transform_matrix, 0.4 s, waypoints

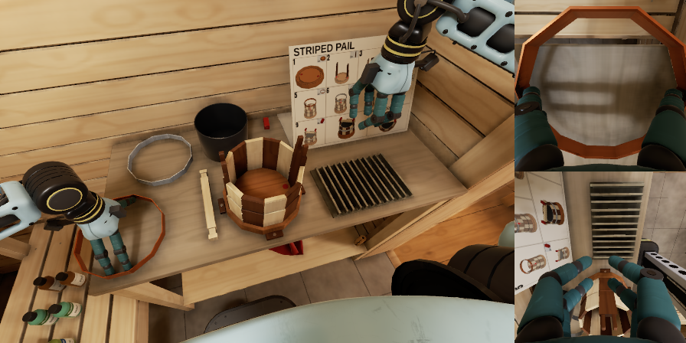R 425 -352 1042, 0 0 -100, -100 0 0, 21, tips 18 -19 131, 19 19 131, -19 19 131, -19 -19 131. L 388 249 838, 0 0 -100, 100 -1 0, 112, tips 19 89 118, 19 -85 121, -19 -85 121, -19 89 118. Base. Head -15 54. Camera 124 -19 1363, 56 -15 -81, -26 -96 0
right matrix: -0.005 -1.000 0.000 0.425 -1.000 0.005 0.003 -0.352 -0.003 0.000 -1.000 1.042; gripper: 0.021; thumb: 0.018 -0.019 0.131; index: 0.019 0.019 0.131; middle: -0.019 0.019 0.131; ring: -0.019 -0.019 0.131
left matrix: 0.008 1.000 -0.002 0.388 1.000 -0.008 0.002 0.249 0.002 -0.003 -1.000 0.838; gripper: 0.112; thumb: 0.019 0.089 0.118; index: 0.019 -0.085 0.121; middle: -0.019 -0.085 0.121; ring: -0.019 0.089 0.118
base: 0.000 0.000 0.000
head: -0.266 0.948

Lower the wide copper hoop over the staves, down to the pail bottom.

left matrix: 0.007 1.000 -0.002 0.388 1.000 -0.007 0.002 0.249 0.002 -0.002 -1.000 0.837; thumb: 0.019 0.100 0.104; index: 0.019 -0.111 0.090; middle: -0.019 -0.111 0.090; ring: -0.019 0.112 0.088
